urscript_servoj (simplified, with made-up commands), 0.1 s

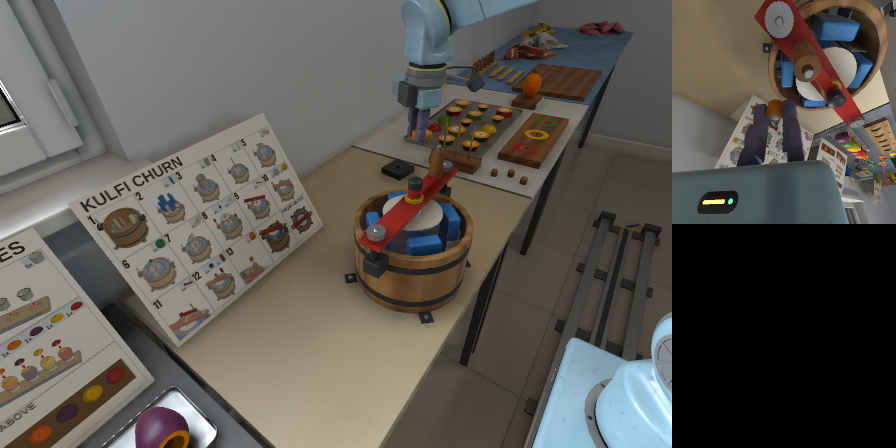R joints 53 28 45 92 -41 81 -88, 526 -182 273, 1 5 -100, -87 50 2, 17. Torso joints 472. Base. Camera 243 393 564, 52 -59 -62, -78 -62 -6
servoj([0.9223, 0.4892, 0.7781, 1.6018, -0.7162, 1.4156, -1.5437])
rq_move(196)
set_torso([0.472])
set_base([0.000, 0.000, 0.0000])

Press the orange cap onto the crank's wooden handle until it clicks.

servoj([1.0077, 0.4012, 0.8002, 1.6597, -0.6638, 1.4402, -1.6213])
rq_move(255)
set_base([0.000, 0.000, 0.0001])
